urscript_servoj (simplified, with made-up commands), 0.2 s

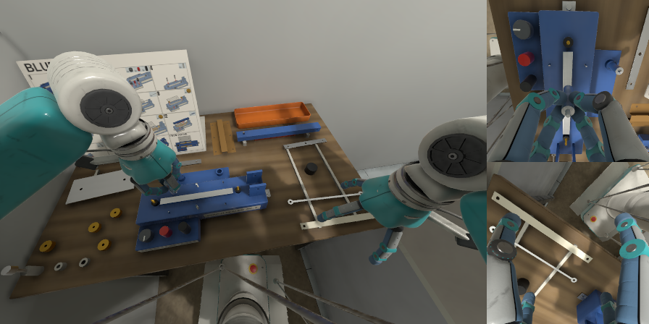R joints -15 1 -15 121 -3 -107 -81, 243 -232 121, 0 -1 -100, 0 100 -1, 126, tips 0 -73 123, 72 0 123, 0 72 123, -72 0 123. L joints 12 19 -39 110 23 -106 -76, 311 164 136, -1 1 -100, 56 83 1, 8, tips 0 11 123, 11 0 123, 0 -11 123, -11 0 123. Torso joints 650. Base. Head 0 55. Camera 148 0 454, 57 0 -82, 0 -100 0
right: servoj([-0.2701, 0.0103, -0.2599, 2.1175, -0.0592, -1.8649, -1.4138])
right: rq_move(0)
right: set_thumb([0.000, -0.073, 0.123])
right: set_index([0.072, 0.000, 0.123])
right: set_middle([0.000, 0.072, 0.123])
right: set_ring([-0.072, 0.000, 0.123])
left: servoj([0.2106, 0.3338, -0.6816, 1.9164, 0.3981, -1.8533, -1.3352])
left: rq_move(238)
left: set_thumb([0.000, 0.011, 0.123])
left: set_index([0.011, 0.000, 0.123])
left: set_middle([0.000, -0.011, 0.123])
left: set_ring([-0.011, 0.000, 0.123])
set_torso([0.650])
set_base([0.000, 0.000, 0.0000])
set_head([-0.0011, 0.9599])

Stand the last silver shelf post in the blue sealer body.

right: servoj([-0.2697, 0.0102, -0.2600, 2.1192, -0.0593, -1.8673, -1.4138])
left: servoj([0.3593, 0.3743, -0.7812, 1.8450, 0.5301, -1.7997, -1.3017])
left: rq_move(255)
left: set_thumb([0.000, -0.002, 0.115])
left: set_index([-0.009, 0.000, 0.111])
left: set_middle([0.000, 0.009, 0.111])
left: set_ring([0.008, 0.000, 0.112])
set_base([0.000, 0.000, -0.0001])
